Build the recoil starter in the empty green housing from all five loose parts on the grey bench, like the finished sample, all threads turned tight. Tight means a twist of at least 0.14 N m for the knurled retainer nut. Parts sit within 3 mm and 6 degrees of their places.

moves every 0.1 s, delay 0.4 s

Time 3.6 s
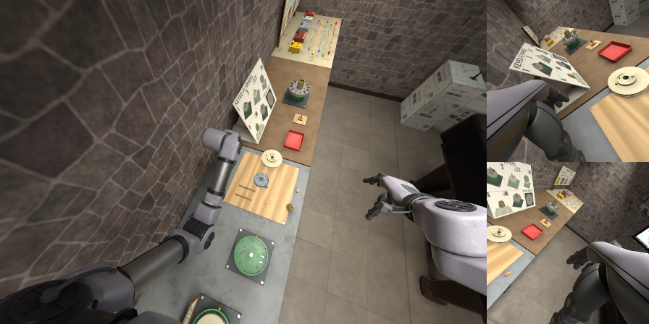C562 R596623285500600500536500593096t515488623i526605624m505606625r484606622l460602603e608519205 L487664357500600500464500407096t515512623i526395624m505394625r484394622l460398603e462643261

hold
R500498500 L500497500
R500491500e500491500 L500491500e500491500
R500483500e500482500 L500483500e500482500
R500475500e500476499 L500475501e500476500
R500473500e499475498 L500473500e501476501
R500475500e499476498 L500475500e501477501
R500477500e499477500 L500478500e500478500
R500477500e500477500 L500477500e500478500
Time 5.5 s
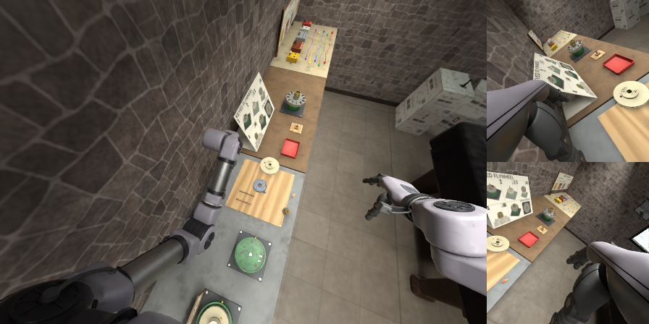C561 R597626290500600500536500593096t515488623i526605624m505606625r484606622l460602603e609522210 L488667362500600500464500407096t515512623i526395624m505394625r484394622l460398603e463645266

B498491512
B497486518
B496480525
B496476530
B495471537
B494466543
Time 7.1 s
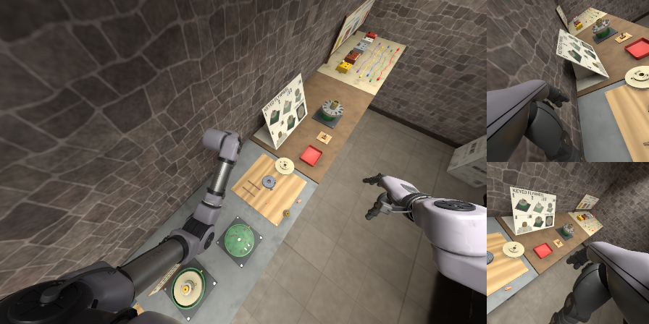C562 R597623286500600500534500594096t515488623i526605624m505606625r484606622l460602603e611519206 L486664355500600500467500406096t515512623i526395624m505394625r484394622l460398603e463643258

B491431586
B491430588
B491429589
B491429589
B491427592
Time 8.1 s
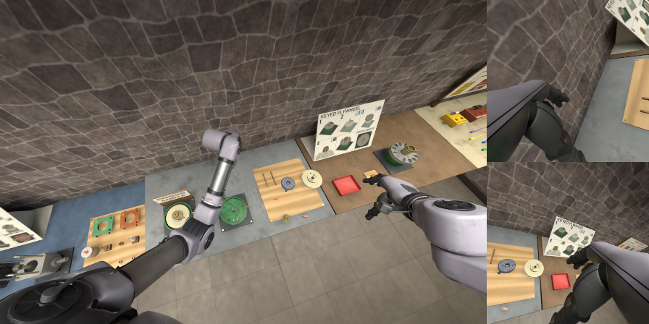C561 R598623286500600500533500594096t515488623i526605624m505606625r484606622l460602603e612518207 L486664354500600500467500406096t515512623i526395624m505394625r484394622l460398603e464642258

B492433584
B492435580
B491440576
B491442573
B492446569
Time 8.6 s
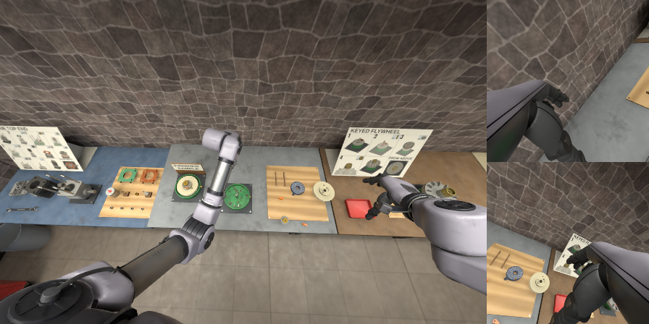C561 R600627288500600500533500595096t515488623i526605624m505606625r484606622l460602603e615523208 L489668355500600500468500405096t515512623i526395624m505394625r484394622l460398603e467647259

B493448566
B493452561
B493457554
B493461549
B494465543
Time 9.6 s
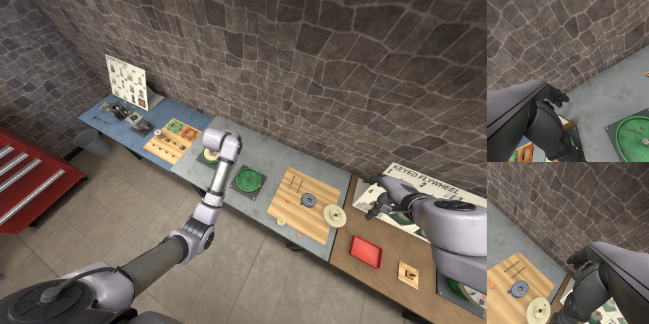C562 R596623286500600500534500594096t515488623i526605624m505606625r484606622l460602603e610519207 L486664356500600500466500406096t515512623i526395624m505394625r484394622l460398603e463643260

B499494507
hold
hold
hold
hold
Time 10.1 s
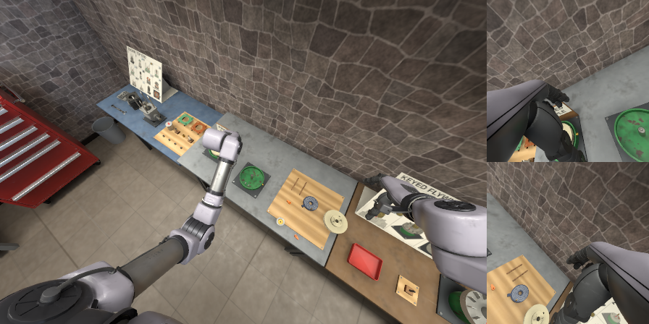C562 R600619282500600500536500593096t515488623i526605624m505606625r484606622l460602603e612516202 L491660354500600500464500407096t515512623i526395624m505394625r484394622l460398603e466639258

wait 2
Rr501492501l500499501
Rr503462496l504480506
Rr505438470l511449497
Rr504446450l512438470
Rr502472454l508459452
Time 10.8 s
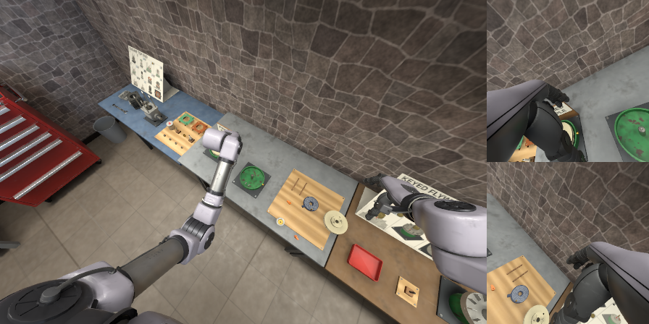C561 R593618286500600500535500594096t515488623i526605624m505606625r484606622l460602603e606514206 L483659357500600500465500406096t515512623i526395624m505394625r484394622l460398603e459638261

Rr500495473l502485463
Rl500499484
Rr500501495l500500495
Rl500501496
R502500500
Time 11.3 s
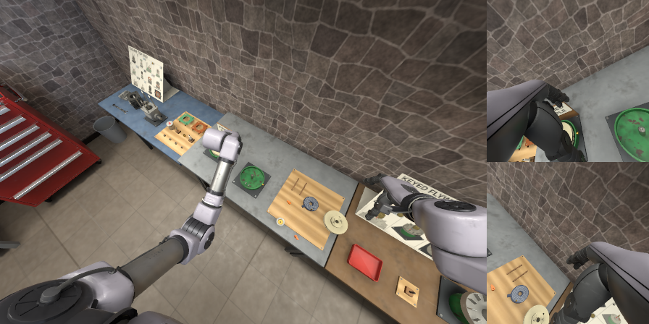C561 R593618286500600500535500594096t515488623i526605624m505606625r489540577l473537578e606514206 L483659357500600500465500406096t515512623i526395624m505394625r484394622l460398603e459638261

R504499499501501500500
R507499499501501501500
R509499498501502502500
R513498497502502502500
R515498496502503502500
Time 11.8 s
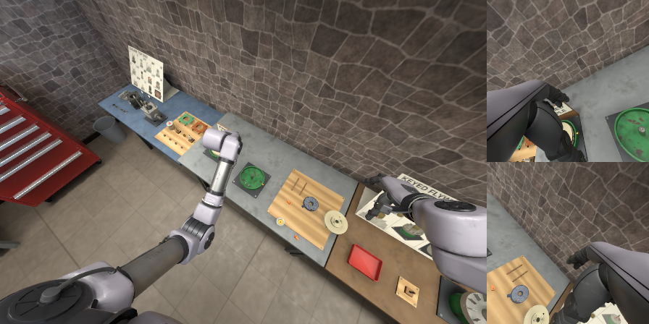C561 R593618286500600500535500594096t515488623i526605624m505606625r489540566l473537560e606514206 L483659357500600500465500406096t515512623i526395624m505394625r484394622l460398603e459638261

R518499495502503502500
R519500494502504503500
R521502491503504503500
R521504490503504504500
R521506489503504505500
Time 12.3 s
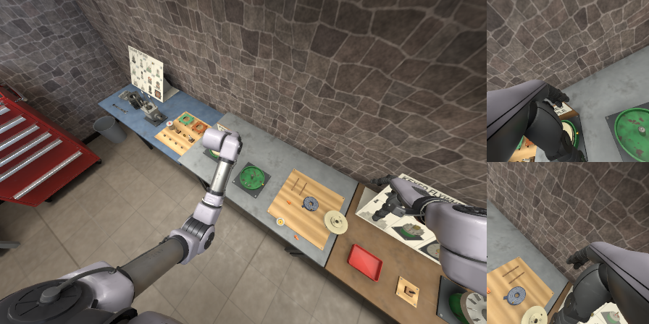C561 R598617285497600503538498592096t515488623i526605624m505606625r489540566l473537559e611519199 L483659357500600500465500406096t515512623i526395624m505394625r484394622l460398603e459638261

R521508488503504506500
R519511486503504506500
R517515486503504507500
R514518486503503507500
R513521486503502507500
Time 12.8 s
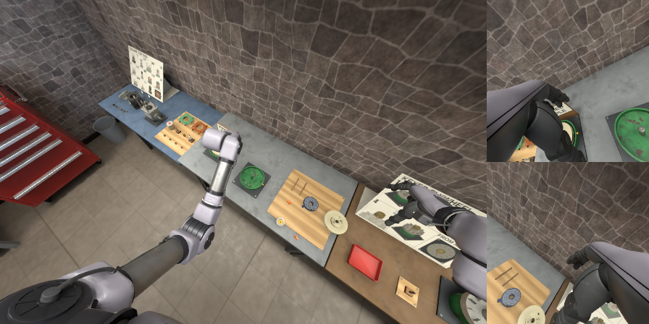C561 R607618282491599507544497590096t515488623i526605624m505606625r489540566l473537559e618532184 L483659357500600500465500406096t515512623i526395624m505394625r484394622l460398603e459638261

R511524485503502506500
R510529485502502506500
R508533485501502504500e489561479
R507535486499501502500e484561483
R505540485497500501500e478566485
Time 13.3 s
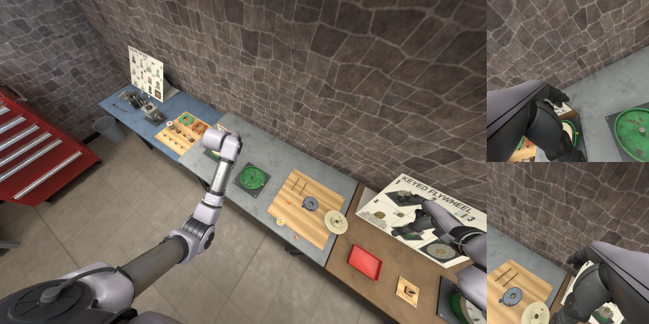C561 R617627274479597514550498587096t515488623i526605624m505606625r489540566l473537559e622556167 L483659357500600500465500406096t515512623i526395624m505394625r484394622l460398603e459638261

R501542486496499500500
R498543488495498500500
R493541492495496499500
R489538497496493498500
R486535504497491496500
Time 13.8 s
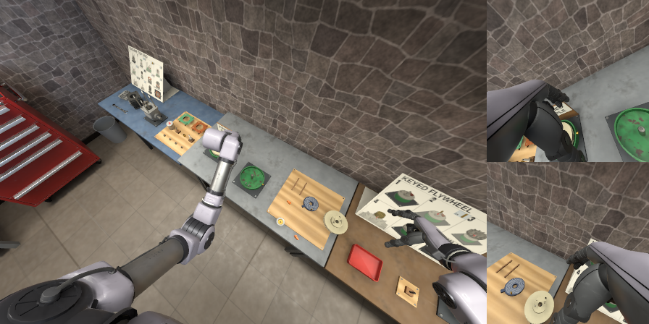C562 R627645262473595515553501585096t515488623i526605624m505606625r489540566l473537559e621590151 L491660354500600500464500407096t515512623i526395624m505394625r484394622l460398603e466639258

R485530511498489495500
R484524518499487494500
R483519523499485493500
R480514527500484492500
R478510530500483492500
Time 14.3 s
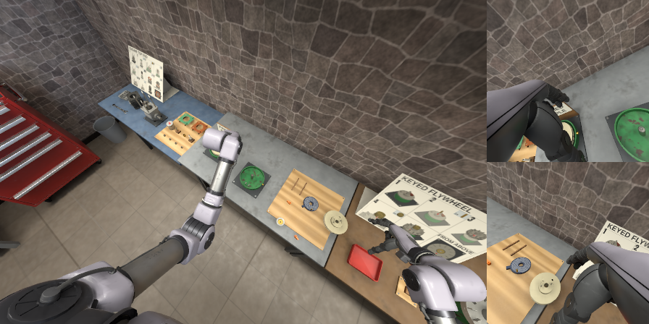C562 R624666259474596506545506589096t515488623i526605624m505606625r489540566l473537559e604620154 L491660354500600500464500407096t515512623i526395624m505394625r484394622l460398603e466639258

R476507531500483493500
R475504531501483493500
R474502530501484494500
R474500528501485495500
R475497527501486496500
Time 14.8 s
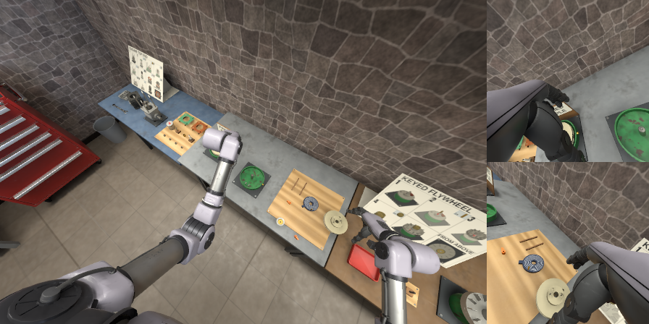C562 R614675271485599500520503598096t515488623i526605624m505606625r489540566l473537559e585640173 L491660354500600500464500407096t515512623i526395624m505394625r484394622l460398603e466639258

R477496524501487496500
R480496520501489497500
R482496517501491498500
R486496513501493498500
R490497509501495498500
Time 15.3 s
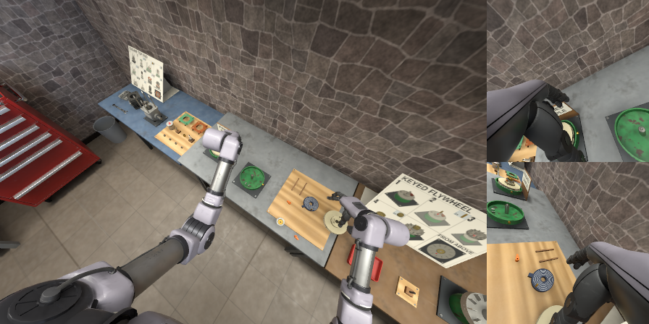C562 R603676285494600499495501600096t515488623i526605624m505606625r489540566l473537559e571646194 L491660354500600500464500407096t515512623i526395624m505394625r484394622l460398603e466639258

R494498505500496499500
hold
hold
R500500500
hold
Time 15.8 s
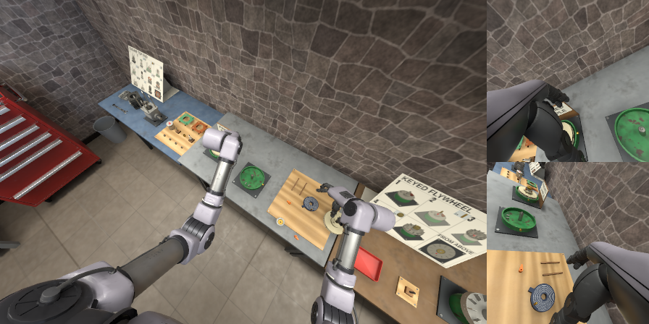C562 R593674294500600500477500597096t515488623i526605624m505606625r489540566l473537559e563646204 L491660354500600500464500407096t515512623i526395624m505394625r484394622l460398603e466639258

R500501501t500501500i500499500m500499500
R502510504t500502501
R504521509t500512503i500494502m500494501r500500498l500500499
R506535515t500502501i500499501m500498500r500499500l500500501
R508544519m500499500l500500501
R508545518r500500501l500500501
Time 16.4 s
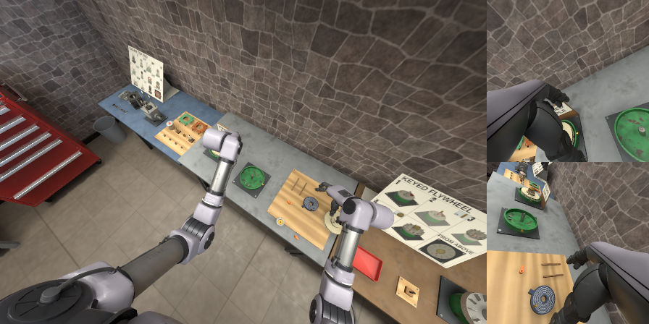C562 R593674295500600500476500597096t515488623i526605625m505606625r489540566l473537559e562646205 L491660354500600500464500407096t515512623i526395624m505394625r484394622l460398603e466639258

R507539515
R504533510
R502528505t500499500
R501517501
hold
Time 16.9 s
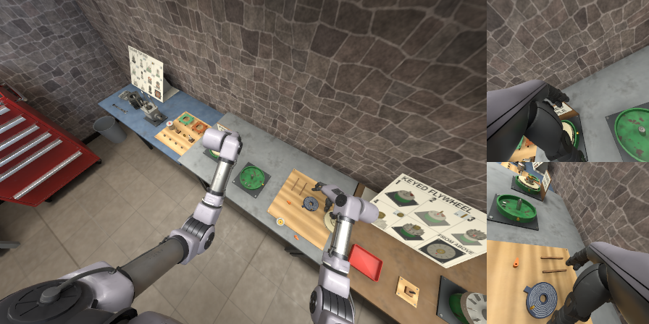C562 R596692302499600499475501597096t515492624i525601626m505603626r489540566l473537560e563644211 L491660354500600500464500407096t515512623i526395624m505394625r484394622l460398603e466639258

R500500501
hold
hold
hold
R498511497501498500500
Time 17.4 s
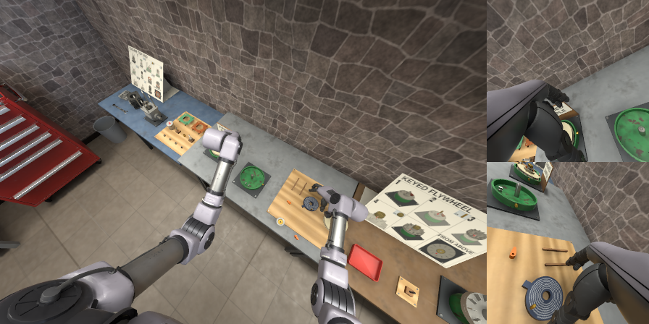C562 R597703305500600499476500597096t515490624i525601626m505603626r489540566l473537560e564642215 L491660354500600500464500407096t515512623i526395624m505394625r484394622l460398603e466639258

R495522495501497500500
R495526494500497500500
R496523497500498500500
R499522499
R499520500500499500500
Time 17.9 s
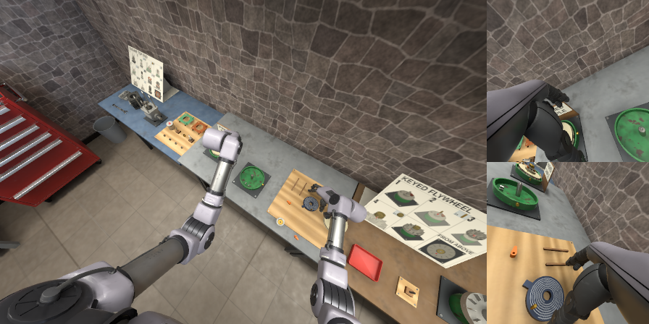C562 R597706304500600500474500597096t515490624i525601626m505603626r489540566l473537560e564643215 L491660354500600500464500407096t515512623i526395624m505394625r484394622l460398603e466639258

R500512500
R500504500
hold
hold
R500502500
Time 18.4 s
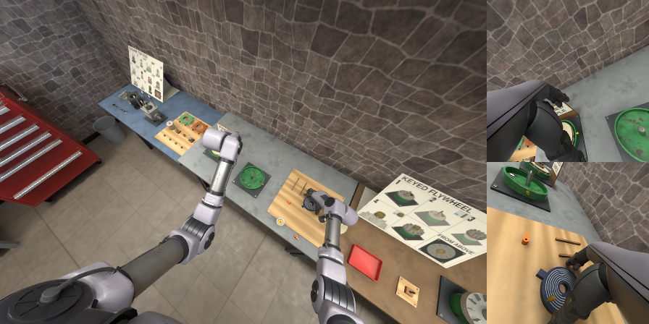C562 R595717303500600500471500596096t515490624i525601626m505603625r489540566l473537560e564641217 L491660354500600500464500407096t515512623i526395624m505394625r484394622l460398603e466639258

R500503500
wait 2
Rt500503500m500498500
Rt500506500i500498499m500495500
Rt500506501i500498500
Ri500497500m500494501
Ri500496500m500493501
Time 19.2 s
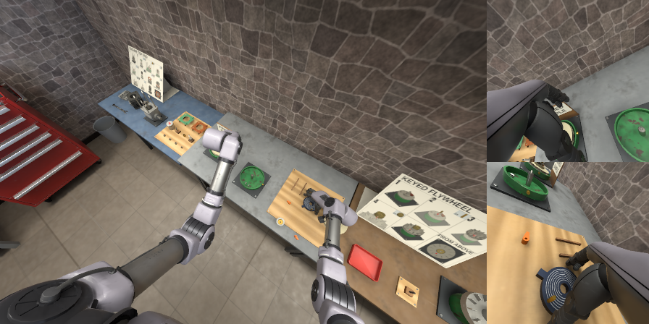C562 R595717304500600501471499596096t515490624i525601626m505602625r489540566l473537560e564641217 L491660354500600500464500407096t515512623i526395624m505394625r484394622l460398603e466639258

hold
Rt500502499i500496499
Rt500503500i500496500m500494501
Rt500504500i500496500
Rt500505500i499494500m500494500
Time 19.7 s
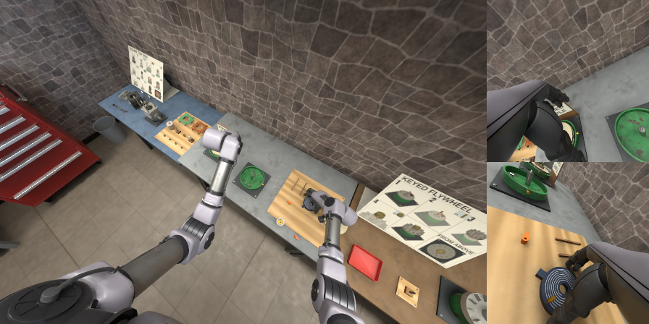C562 R596717304500600501471499596088t515495625i525598626m505600625r489540566l473537560e564641217 L491660354500600500464500407096t515512623i526395624m505394625r484394622l460398603e466639258

hold
Rt500505500i500495500m500495500
Rt500501500i500501500m500494500
hold
hold
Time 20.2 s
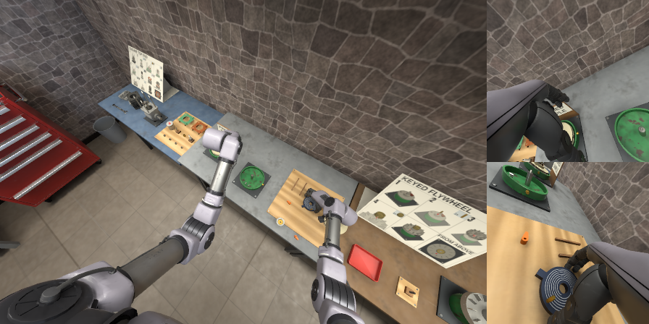C562 R596717304500600501471499596080t515499624i524590625m505596625r489540566l473537560e564641217 L491660354500600500464500407096t515512623i526395624m505394625r484394622l460398603e466639258

Rm500495501
Rm500494501
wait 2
Rm500495500
hold
Rm500495500
Rt500507501i500497500m500498500
Rt501519501i499491501m500492500r500500498l500500498
Rt501530499i499485500m500486499r500500497
Rt502534498i499484500m500484498l500500497
R499502498i499483499m500484498r500500497
R499493498t502532497r500500497l500500498
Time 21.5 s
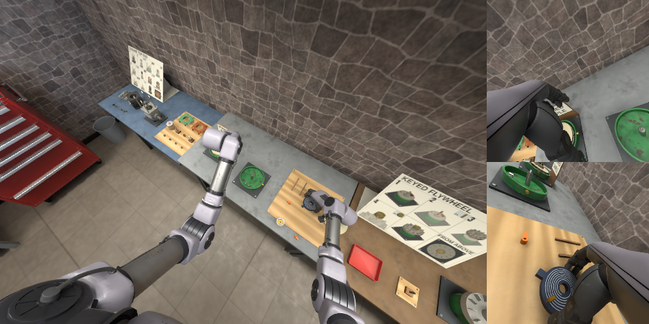C562 R596717304500600501471499596076t515500624i524590625m505590625r489540566l473537560e564641217 L491660354500600500464500407096t515512623i526395624m505394625r484394622l460398603e466639258

R499483498l500500498
R500468500r500500497l500500498
R501461500
R500464500t503532497r500501497l500501498
R500473500
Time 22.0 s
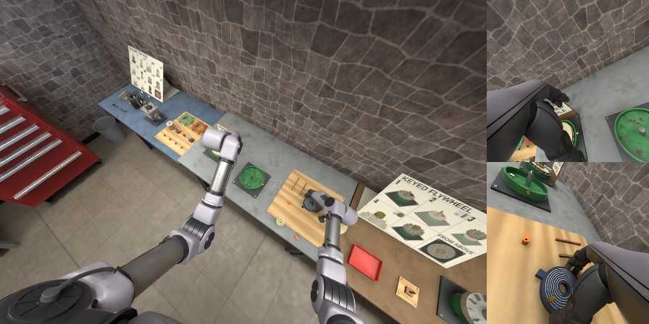C562 R595716303500600500471500596072t514502625i524589625m505588625r489540561l473538556e564641217 L491660354500600500464500407096t515512623i526395624m505394625r484394622l460398603e466639258

R500485501
R501494501r500501498l500501498
hold
hold
R500500500 B500501500
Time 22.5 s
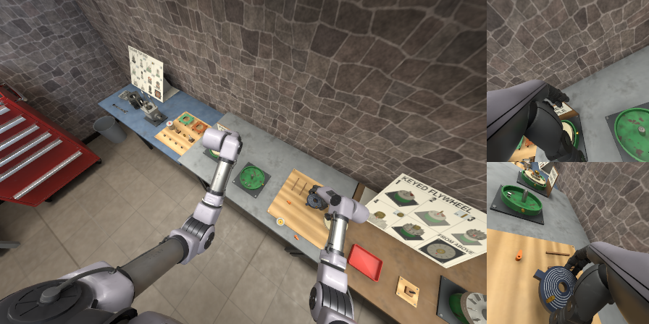C562 R595700303500600500471500596071t514502625i524589625m505588625r488541558l473538553e563644212 L491660354500600500464500407096t515512623i526395624m505394625r484394622l460398603e466639259

Rr500501500l500501499 B502507504
B506517511
B511530519
B515542526
B518551532
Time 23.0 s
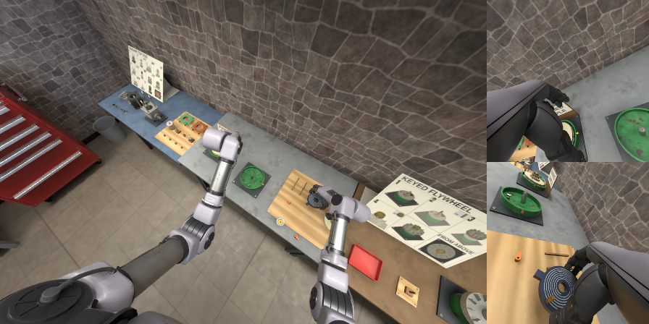C562 R595699303500600500471500596071t514502625i524589625m505588625r488542556l472539552e563644213 L491660354500600500464500407096t515512623i526395624m505394625r484394622l460398603e466639258

B520559537
B521562539
B522563540
B521561538
Rt504532497 B519556535
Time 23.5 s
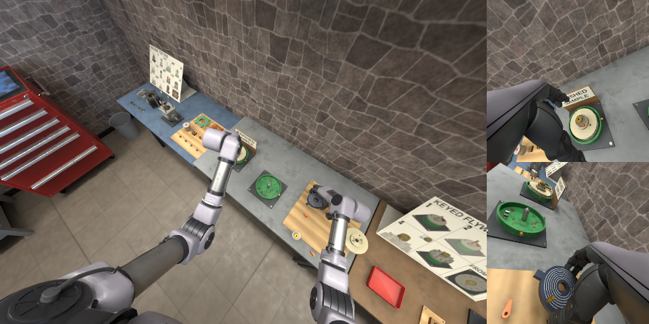C561 R592698307500600500471500596071t514502625i524589625m505588625r488543556l472540551e560643216 L488659358500600500464500407096t515512623i526395624m505394625r484394622l460398603e462638262

B517551532
B514541526
B510529519
B506516511
hold
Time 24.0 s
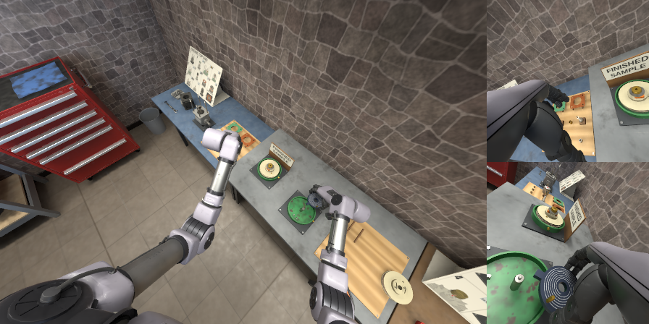C562 R589704307500600500470500595071t515503625i524589625m505587625r488543556l472540551e560648213 L484665356500600500465500406096t515512623i526395624m505394625r484394622l460398603e463644258

hold
hold
hold
hold
hold
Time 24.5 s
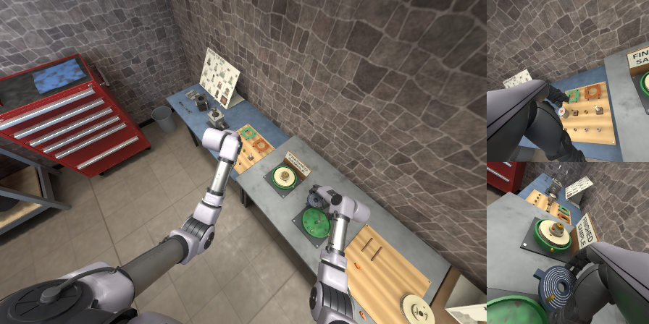C562 R591702307500600500471500596071t515503625i524590625m505587625r488543556l472540551e559646217 L487663358500600500463500407096t515512623i526395624m505394625r484394622l460398603e461642263

R500500488500495500500
R500500474500488500500
R500501457500481500500
R500501450500478500500
R500501453500480500500
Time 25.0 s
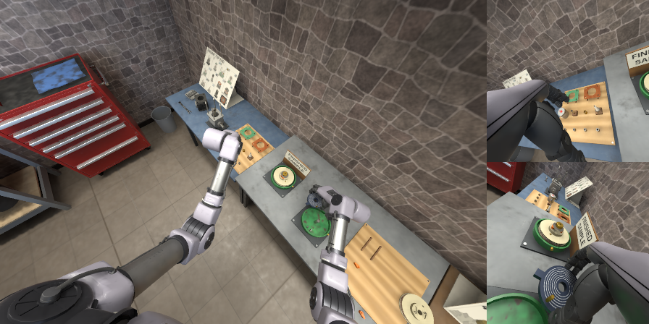C562 R591702307500600500471500596071t515503625i524590625m505587625r488543556l472540551e559646217 L487663359500600500464500407096t515512623i526395624m505394625r484394622l460398603e462642263

R500501464499484501500
R500501480499490501500t502531497
hold
hold
hold
